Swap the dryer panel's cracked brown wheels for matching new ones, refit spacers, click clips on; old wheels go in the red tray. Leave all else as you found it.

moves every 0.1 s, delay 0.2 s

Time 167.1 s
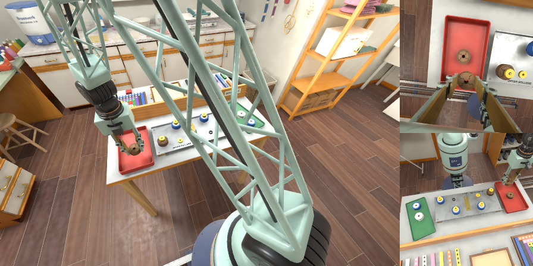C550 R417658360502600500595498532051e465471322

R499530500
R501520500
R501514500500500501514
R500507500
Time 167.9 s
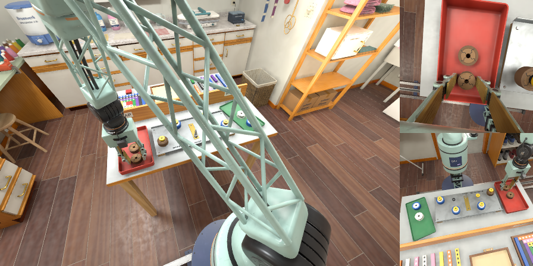C550 R415675359500600500595500532066e454483330

hold
hold
R500486500
R501471501500500500504
R505456502
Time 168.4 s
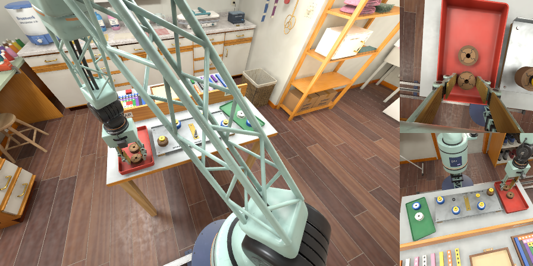C550 R415675358500600500595500532066e454483330

R510452505
R521455512500500499500
R532462518
R541477524
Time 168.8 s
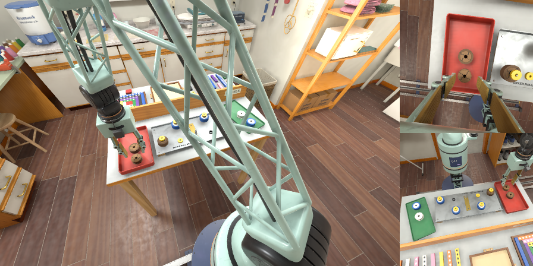C550 R418657360499600500595501532070e464472324

R547487526
R550496528
R551499528
R550500528
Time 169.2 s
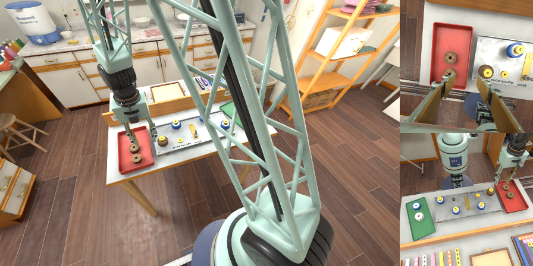C550 R435648370499600500595501532070e479464324

R550501528
R550501528
R551501529
R551501528
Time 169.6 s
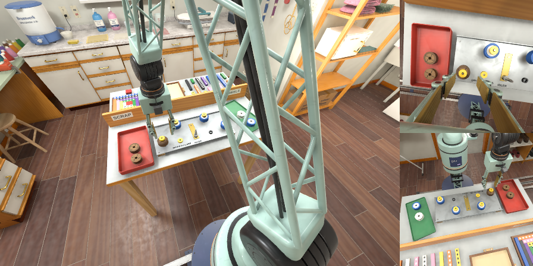C550 R453647379498600499595502532070e491462331

R551501528
R550501528
R550501528
R551501528
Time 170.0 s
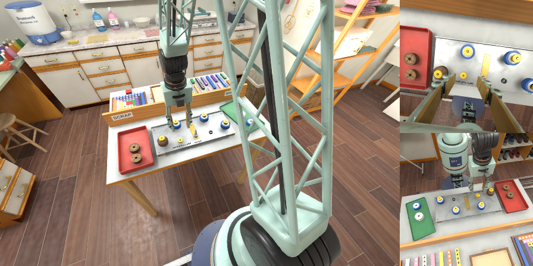C550 R474647391498600499595502532070e503462338

R551501528
R551501528
R551501528
R551501528
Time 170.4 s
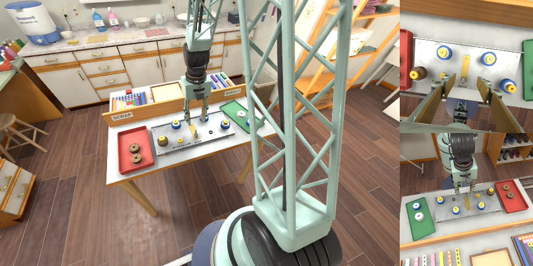C550 R494647402498600499595502532070e516462344

R550501529
R550501529
R551501528
R551501528
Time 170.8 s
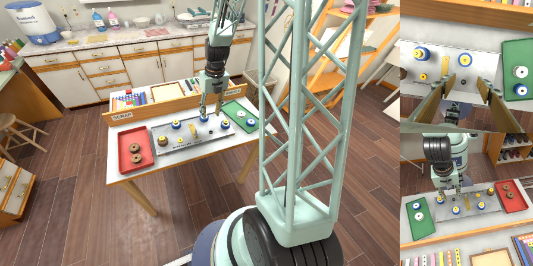C550 R517647415498600499595502532070e528464350

R551501528
R550501528
R551502529
R551504528
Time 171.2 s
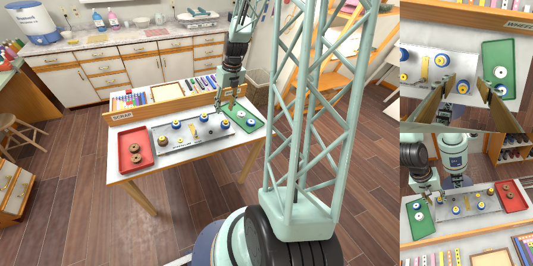C550 R536647425498600499595502532070e540468356

R550507527
R546515526
R540523523
R529530516
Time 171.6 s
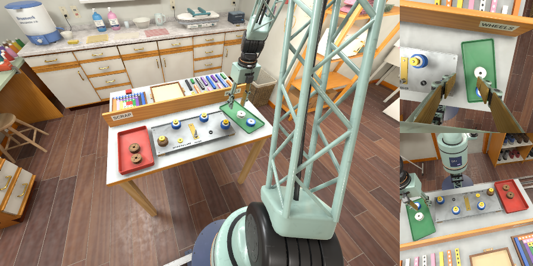C550 R559649438498600499595502532070e552473362

R518530510
R509526505
R503519502
R501509500
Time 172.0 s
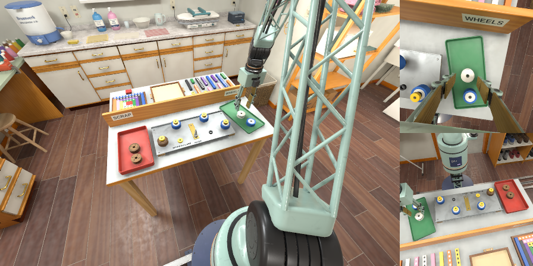C550 R569659443499600499595502532070e559482372

R500503499
hold
hold
R500508500
